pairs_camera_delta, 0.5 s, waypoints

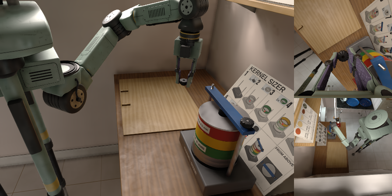R 135 -68 726, -2 84 54, 92 22 -31, 29. Base. Camera 593, 1 -84 -54

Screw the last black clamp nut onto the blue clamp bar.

position x=+75 y=-16 z=-77 rotation rx=+0.9 ry=-37.7 rz=-24.1 grip=-29 | base forward=+0 left=+0 turn_left=+0.0
